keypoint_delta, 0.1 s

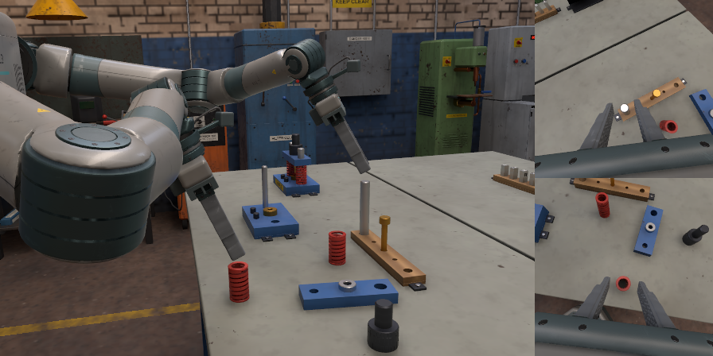R -69 295 741, 38 92 9, 24 0 -97, 56. L 200 219 992, 48 88 -7, -14 0 -99, 42. Base. Camera 398, -1 24 97, 100 3 0

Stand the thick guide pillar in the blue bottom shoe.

R500500500 L507525500500500499500500499 B500500500
